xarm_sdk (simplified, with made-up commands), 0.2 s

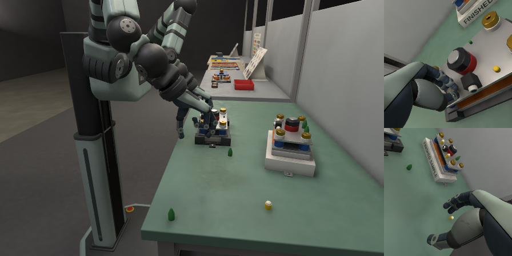R 372 -390 1017, 0 0 -100, 94 34 0, 53, tips 13 7 105, 20 71 106, 5 72 106, -8 34 55. L 366 37 933, 3 4 -100, -96 -28 -4, 1, tips 14 -34 103, 20 -45 104, 4 -50 105, -8 -36 47. Base. Camera 429 -935 1248, -11 92 -37, 99 12 1
right.set_servo_cartesian([372.3, -389.5, 1016.7, 179.9, -0.3, 110.2])
right.set_gripper_position(555)
right.move_thumb(12.7, 6.5, 104.6)
right.move_index(20.2, 71.5, 105.6)
right.move_middle(5.3, 72.0, 105.8)
right.move_ring(-8.4, 33.9, 55.1)
left.set_servo_cartesian([366.0, 37.3, 933.2, -177.6, 1.7, -73.6])
left.set_gripper_position(10)
left.move_thumb(13.8, -34.2, 102.8)
left.move_index(19.9, -44.9, 104.0)
left.move_middle(4.3, -50.5, 105.1)
left.move_ring(-8.2, -35.8, 46.7)
base.move(0.0, 0.0, 0.0)

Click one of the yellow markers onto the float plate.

right.set_servo_cartesian([372.8, -389.3, 1016.6, 180.0, -0.2, 110.2])
right.set_gripper_position(558)
right.move_thumb(12.8, 5.7, 104.6)
right.move_index(20.3, 71.3, 105.6)
right.move_middle(5.3, 71.9, 105.8)
right.move_ring(-8.4, 33.8, 55.2)
left.set_servo_cartesian([365.9, 37.2, 928.3, -177.6, 1.8, -73.6])
left.set_gripper_position(0)
left.move_thumb(14.1, -47.5, 97.1)
left.move_index(18.1, -40.8, 102.3)
left.move_middle(4.4, -39.9, 99.8)
left.move_ring(-8.2, -35.4, 47.0)
base.move(-0.1, -0.2, 0.0)
